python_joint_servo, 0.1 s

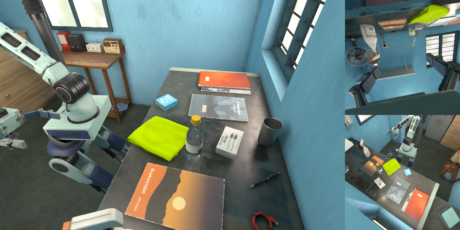R joints 14 -43 -110 135 37 76 39, 70 -262 215, 99 -9 -7, 9 99 -12, 138. Torso joints 312. Base. Camera 525 -654 614, -7 76 -64, 100 6 -3
arm.servo_j([0.250, -0.747, -1.926, 2.353, 0.640, 1.329, 0.688])
arm.gripper.move(0.138)
torso.move(0.312)
base.move(0.000, 0.000, 0.000)

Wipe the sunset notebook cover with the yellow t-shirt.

pass
